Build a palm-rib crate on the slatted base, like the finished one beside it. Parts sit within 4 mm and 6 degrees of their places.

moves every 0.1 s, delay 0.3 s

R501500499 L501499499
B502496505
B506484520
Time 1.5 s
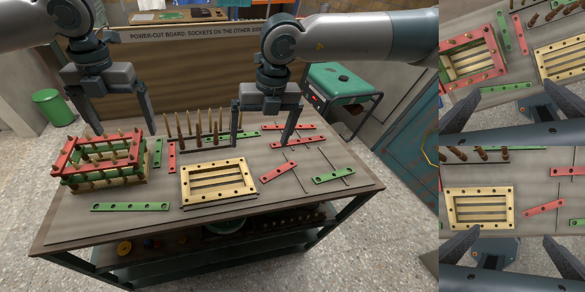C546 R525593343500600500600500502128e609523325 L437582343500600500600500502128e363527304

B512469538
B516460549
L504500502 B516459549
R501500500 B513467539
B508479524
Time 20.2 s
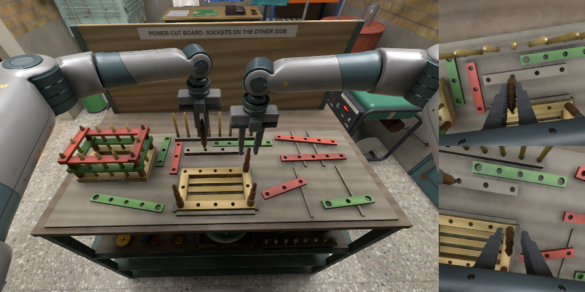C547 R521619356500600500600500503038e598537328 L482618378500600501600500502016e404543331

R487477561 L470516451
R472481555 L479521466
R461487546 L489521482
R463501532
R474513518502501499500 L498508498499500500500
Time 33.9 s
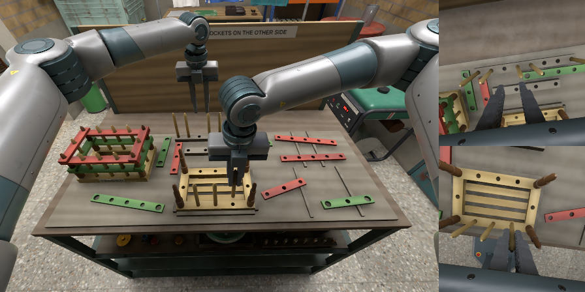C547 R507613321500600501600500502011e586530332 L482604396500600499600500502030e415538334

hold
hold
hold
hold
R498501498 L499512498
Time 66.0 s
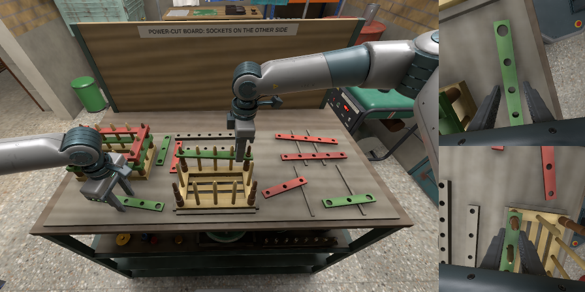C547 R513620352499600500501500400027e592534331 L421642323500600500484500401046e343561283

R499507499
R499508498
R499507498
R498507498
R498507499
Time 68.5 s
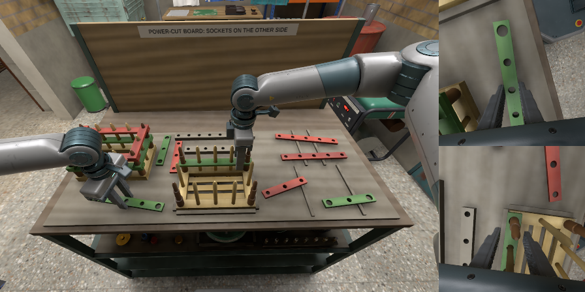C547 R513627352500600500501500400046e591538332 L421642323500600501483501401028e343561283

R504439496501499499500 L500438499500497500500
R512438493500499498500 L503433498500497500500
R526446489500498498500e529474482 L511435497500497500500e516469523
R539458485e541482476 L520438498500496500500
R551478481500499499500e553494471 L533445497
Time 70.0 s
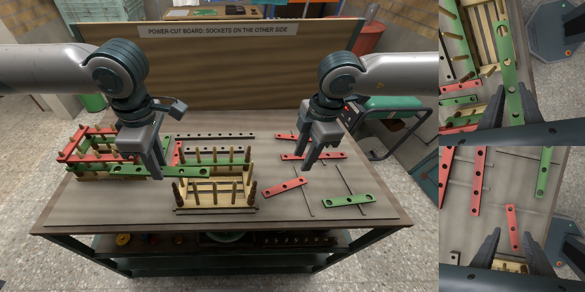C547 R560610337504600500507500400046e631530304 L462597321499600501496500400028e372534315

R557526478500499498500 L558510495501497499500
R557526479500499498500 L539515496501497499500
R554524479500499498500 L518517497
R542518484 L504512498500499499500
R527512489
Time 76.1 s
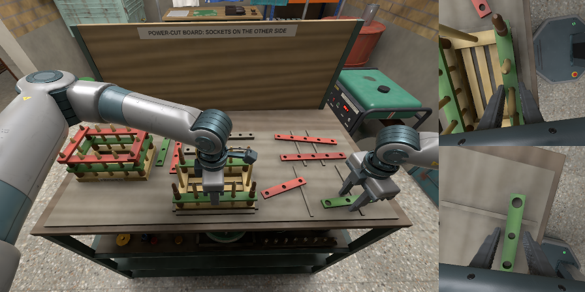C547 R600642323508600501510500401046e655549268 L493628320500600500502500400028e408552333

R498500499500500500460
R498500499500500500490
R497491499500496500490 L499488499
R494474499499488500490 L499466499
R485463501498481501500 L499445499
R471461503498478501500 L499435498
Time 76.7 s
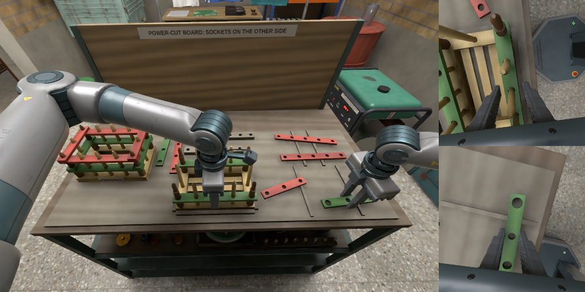C547 R600642323508600501510500401028e655549268 L493629319500600500501500400046e408553333

R460467505498477501500 L494438504500497500500
R453472507498477501500 L486447516500493500500
R450476508498477501500 L476463528500488500500e485479492
R449478507498477501500e477486541 L468480538499483500500e478489491
R448479507499476501500e475485540 L464493544500479500500e478499492
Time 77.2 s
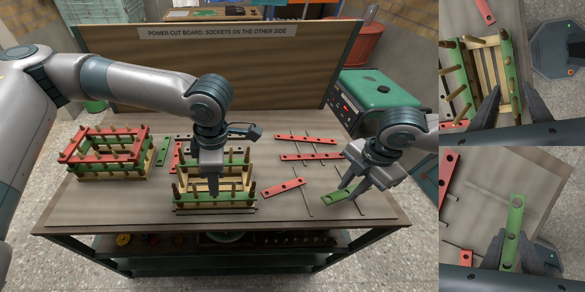C547 R592629324507600501535498406028e653545273 L493608320500600501502501400046e406539333

R449479507499476502500e472484539 L463499547500477501500
R449480507499477502500 L462500547501477501500
R449480506498477502500 L462501547501477501500
R449480506499477502500 L462501547501477501500
R448480507499477501500 L462501548501477501500
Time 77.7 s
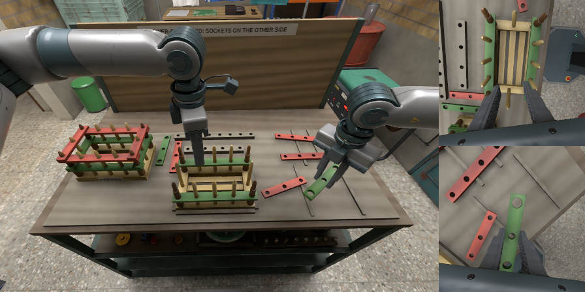C547 R572618328505600501566497425028e642536291 L481597336500600500527500404046e393532327

R448480507499477501500e468490531 L462500547501477500500
R448480507499477502500e465490529 L462500547501477500500
R448480507500477502500e467491526 L462501547501477501500
R448481507500477502500e466494525 L462501547501477501500
R448483506500477502500e465497524 L462501547502477501500
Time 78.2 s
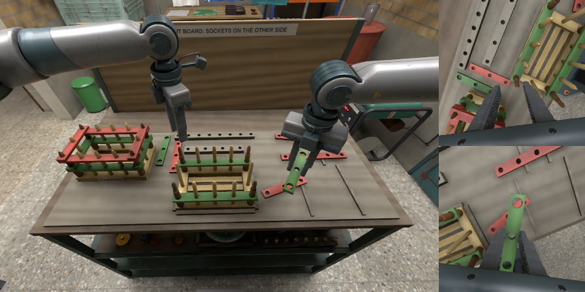C547 R550609331504600500588497452028e626529308 L465597358499600500559500419046e384534322

R447485507499477502500e464499523 L462501547502477501500
R455493505500479501500 L464507544502477501500
R470504503500483501500 L469518539501477501500
R485511500500489501500 L477534529501477501500
R494509500500494501500 L487547516502477501500e519525513
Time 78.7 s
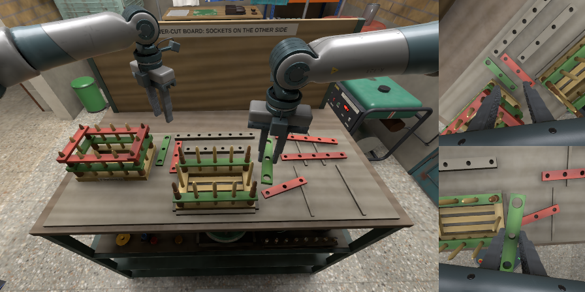C547 R528601335501600500599499485028e608523320 L449597379498600499583501444046e382534321

R498504499 L495556505502477501500e518528512
L498560500502477501500
L499554498502480500500
L499541499501485500500
L499525498501491500500
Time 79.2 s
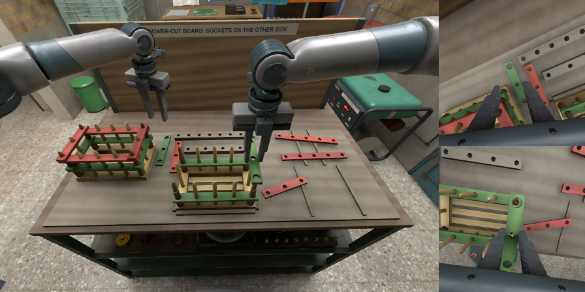C547 R521603336500600500600500502028e602524324 L440611390497600499597503476046e383541323

hold
hold
hold
hold
hold
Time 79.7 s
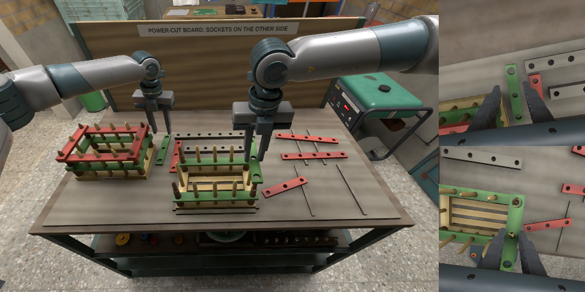C547 R521602336500600500600500502028e602524324 L440627390496600500600504497046e384549323

hold
hold
R499501498
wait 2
R498503498 L499513499500500499500
R497505498 L499525499
R497510498 L499533499
R497514499 L499532499e520519509
R498517499 L499527499e520515509
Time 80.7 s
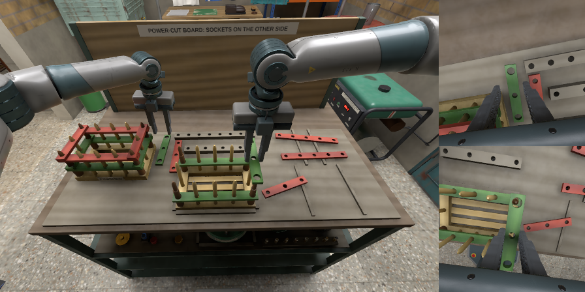C547 R521603336500600500600500502028e602524324 L440627391496600500600504497046e384550323

R499518499 L499521498
R499518498 L499513498
R498517498501500501500
R498511498
hold
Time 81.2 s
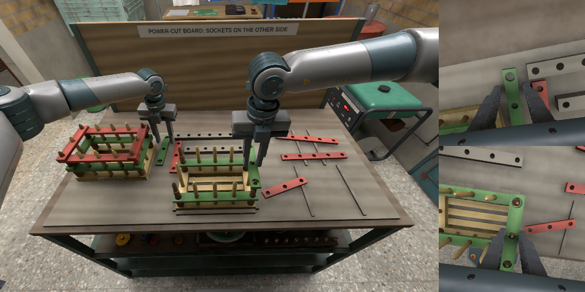C547 R521609336500600500600500502028e601528325 L440641391497600500600503497046e385556324

R499502499
hold
hold
hold
R498501498500500499500
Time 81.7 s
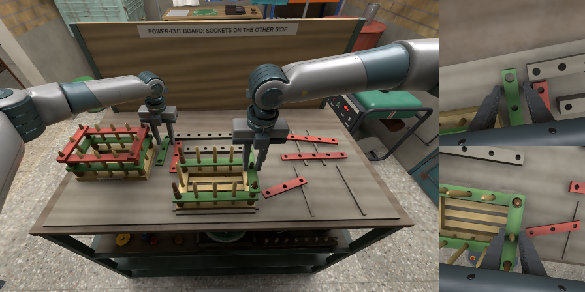C547 R521614336499600501600501502028e602531326 L440642391497600500600503497046e385557324

R498502498
R497504499
R498506499
R498506499
R498507499
R498506498
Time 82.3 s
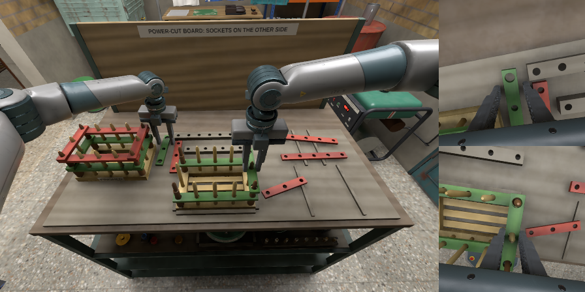C547 R521614336500600500600500502028e601532326 L440642391497600500600503497046e385557324

R498507498
R498507498
R499507498
R499507499
R498506499
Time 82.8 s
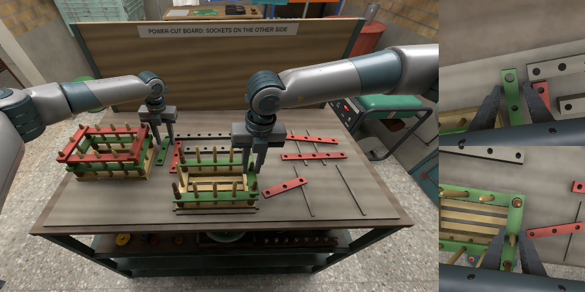C547 R521617336500600501600500502028e601533327 L440642391497600500600503497046e385557324

R498507499e506507498
R498507498
R498507498
R499506498
R499506499
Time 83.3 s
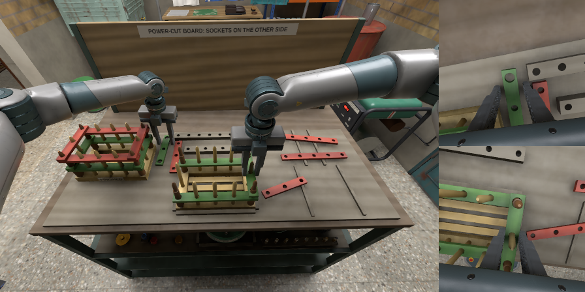C547 R521620336500600500600500502028e601535327 L440642391497600500600503497046e385557324

R499507499
R498507499
R498507498
hold
hold
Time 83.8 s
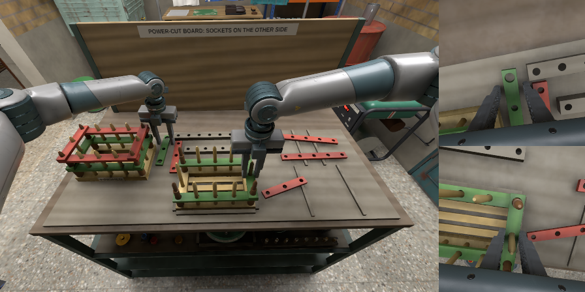C547 R521623336500600500600500502028e601536327 L440642391497600500600503497046e385557324

hold
R500500499
hold
hold
hold
R498501498
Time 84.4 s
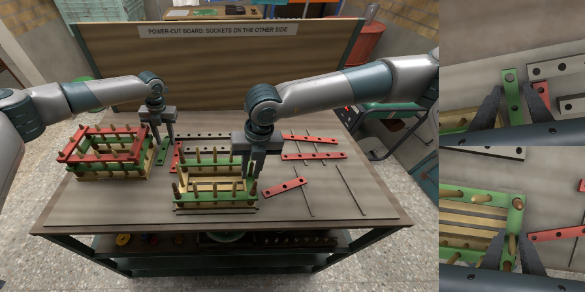C547 R521624336500600501600500502028e601537327 L440642391497600500600503497046e385557324

R498501498500500500518 L499501499500500500460
L499501499500500500460
L499501498500500500468
hold
R498496499500502500500 L499495498
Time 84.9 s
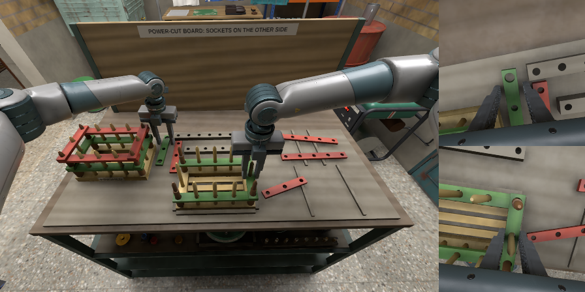C547 R521624336500600501600500502041e601537327 L440642391497600500600503497032e385557324

R498481498500508500500 L501475496
R497465499500515500500 L503454491
R498453499500521499500 L509443480
R502451501499523499500e512474489 L515444467500499500500e504472504
R510456509499523500500 L521451458e505474502
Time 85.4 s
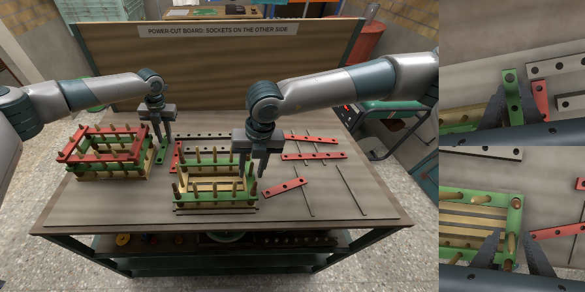C547 R521621336500600500600500497046e601536327 L440638390497600500600503497027e385556323

R520466517500523500500 L525457452499498500500e506476502
R529483524500523500500 L528463447e511481505
R534498528500523500500 L529466445499498500500e512481505
R536510531500523500500 L529469443499498500500
R537515531500523500500 L530471443499497499500
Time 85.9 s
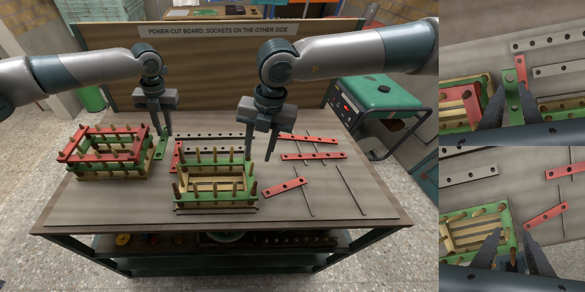C547 R526602340500600500593500463046e605524323 L449615375497600501600503499027e380543321

R537517531501523499500 L530475443
R536517531501523499500 L528481447
R536518531501523499500 L519495462
R536517531501523500500 L510507479
R536517531501523500500e512516494 L503511492
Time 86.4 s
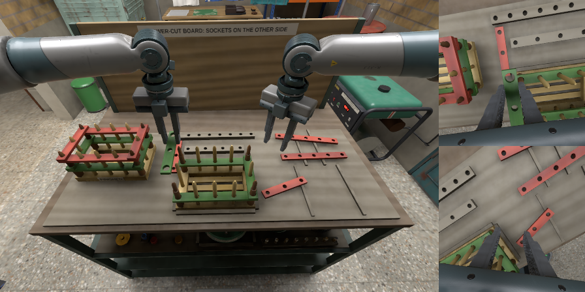C547 R542606354500600499575500434046e615528317 L462602352497600501600503502027e380534320

R536517531501523499500 L500507498499500500500
R536517531500523499500
R537517530500523500500
R537517530501523500500
R537517530501523500500
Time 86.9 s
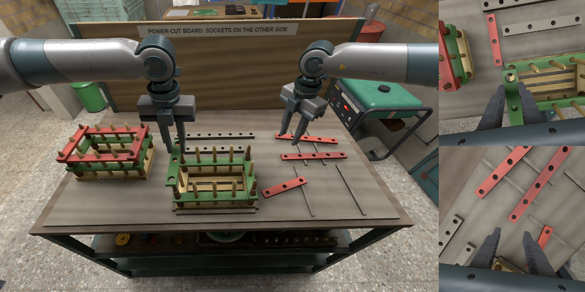C547 R558614368500600500547500412046e621533313 L465603345497600500600503502027e382534321

R536517531501523499500
R536517531501523499500
R536517530501523499500
R534516529501522499500
R527513522501517500500e487515513
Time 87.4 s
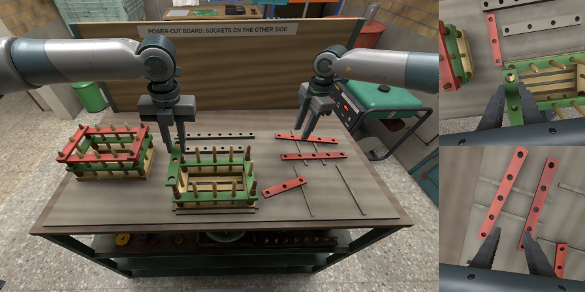C547 R574621382500600499514499401046e623538313 L465603345497600500600503502027e382534321

R517508514501511500500
R508503506
hold
hold
hold
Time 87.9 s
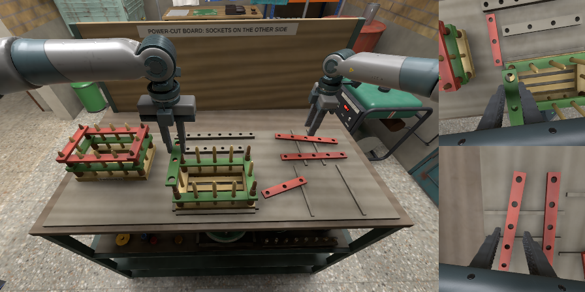C547 R587627392500600499488499401046e622542314 L465603345497600500600503502027e382534321

R498502498 L499502499
R498511498500501499500 L499507499
R498522498 L499514499
R498528498 L499519499
R498527499 L499521499
R499523498 L499520499e514511509
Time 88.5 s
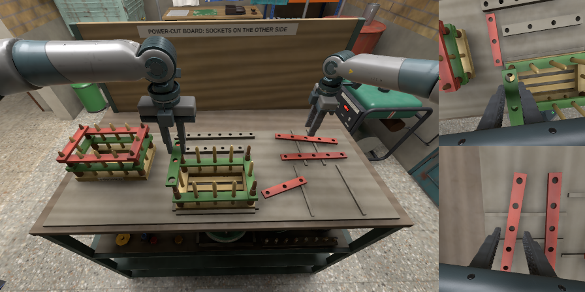C547 R587629393500600500486500401046e622542315 L465604345497600500600503502027e382535321

R499517498 L499519498
R499511498 L499514498
hold
hold
hold
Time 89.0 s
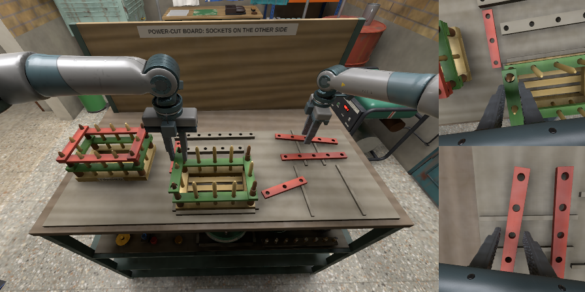C547 R588640393501600500486500401046e620548316 L466613345497600500600503502027e382539322

hold
hold
hold
R499498498
hold
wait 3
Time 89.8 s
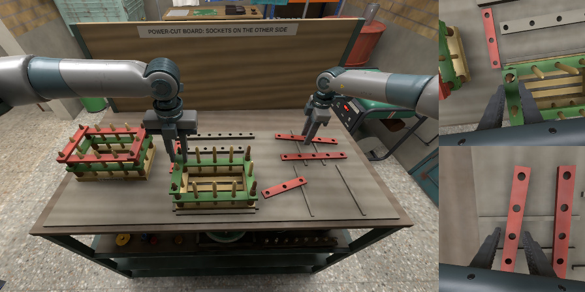C547 R587641393500600500486500401046e620548316 L466614345497600500600503502027e382540322

L499501499
L499502500
L499504500
L499505499
L498506499
L498507499
L499507499
L499508499
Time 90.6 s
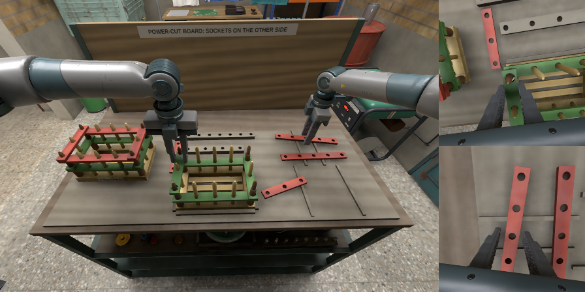C547 R588640393500600500486500401046e620548316 L466615345497600500600503502027e382540322

L499507498
L499507498
L499507498
L499507499
L499507499
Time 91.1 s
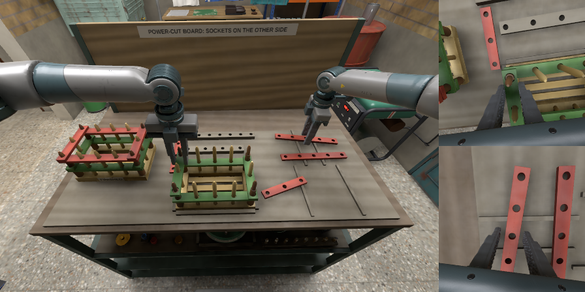C547 R588640393500600500486500401046e620548316 L465617345497600500600503502027e382542322

L499507499
L499507499
L499507499
L499507498
L499508498
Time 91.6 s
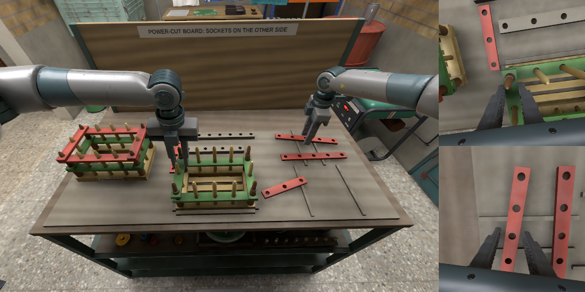C547 R588640393500600500486500401046e620548316 L465620345497600500600503502027e382544323

L499508498
L499507499
L499506499
hold
hold
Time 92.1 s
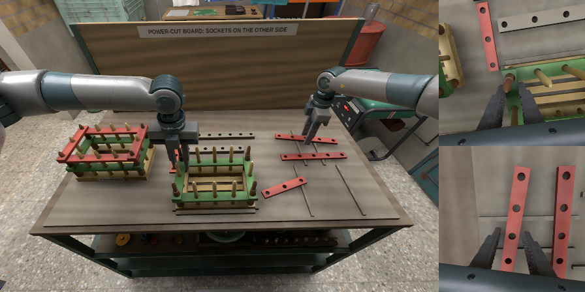C547 R588640393500600500486500401046e620548316 L466623345497600500600503502027e382546323

hold
R499500498500500499460 L498501499500500500519
R499500498500500499460
R498500498500500500468
hold
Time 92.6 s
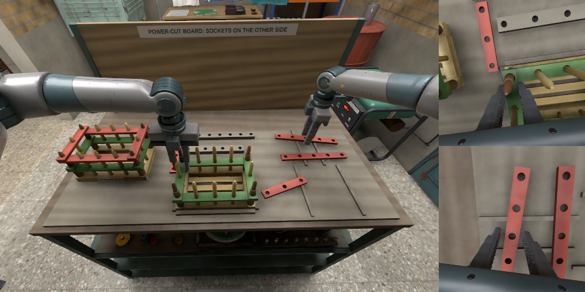C547 R588640393500600500486500401046e620548316 L466625345497600500600503502027e382547323

R497497498 L499497499
R493480496500499500500 L499478498
R484462492500498500500 L499457499
R469456485 L499441499e511466503
R456462479500498500500 L496438500
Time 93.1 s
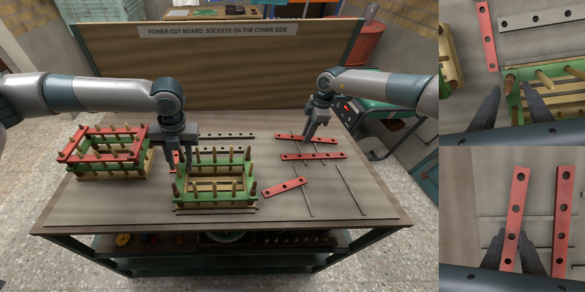C547 R587640393501600500486500401028e620548316 L465624345497600500600503502046e382547323

R446471475500497500500e485488511 L483448508
R442476474499497500500e482488512 L468463518500500499500
R440478473499497500500 L455481527
R440479473 L447494531500500498500
R440480473500498500500 L445502533
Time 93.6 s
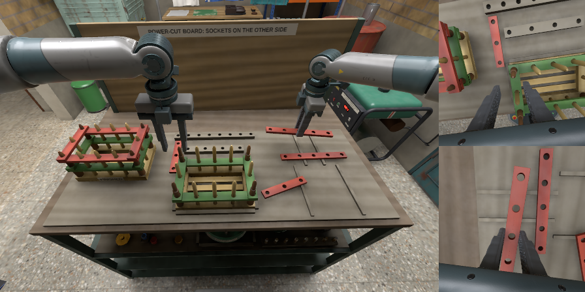C547 R571624387501600501490501401028e620540316 L462601347497600500600503502046e380534321

R440481473500497500500 L446504532500501499500
R440480472 L457504525
R440480472499497501500e470492516 L469503517501500499500
R440480472 L483502508
R440480473500497501500
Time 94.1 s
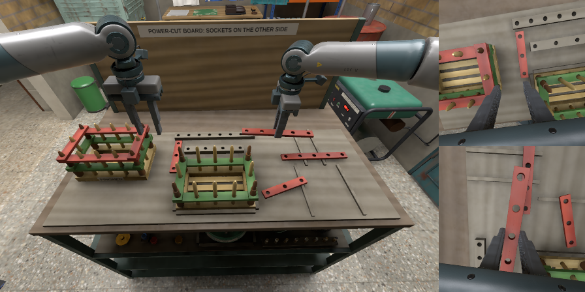C547 R546615375501600501493501400028e612533321 L441598361500600499600500501046e368535312

R440481473500497500500
R440481473
R440481473500498500500
R439482473500497500500e459492512
R440487472e459494511
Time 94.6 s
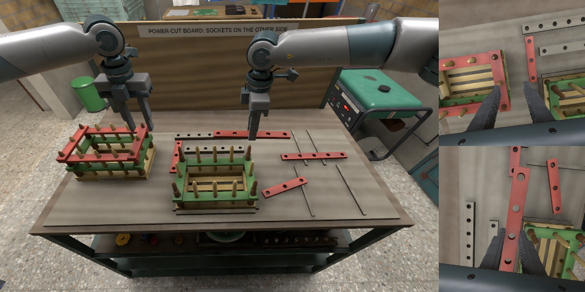C547 R521606364501600501497501400028e597526327 L436598364500600500600500502046e365536309

R444492474499497501500e461498510
R461501482
R479509490
R493511496
hold
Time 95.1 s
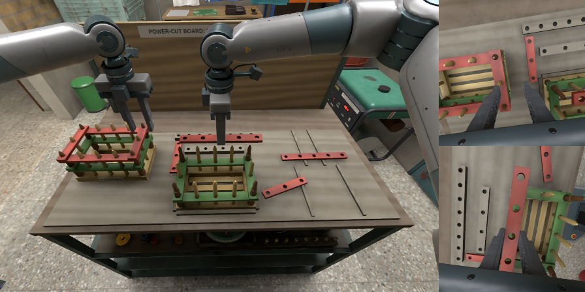C547 R496601353501600500501500400028e577520332 L436599364500600500600500502046e365536309

hold
hold
hold
hold
hold
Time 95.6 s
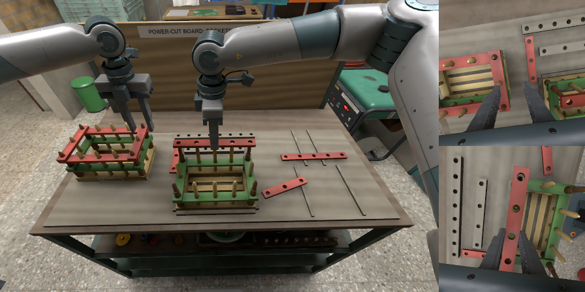C547 R493603352500600500502500400028e573521333 L436599364500600500600500502046e365536309

hold
R499501499
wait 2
R499508498501500500500
R499516498
R499522498
R499523499
R499523499
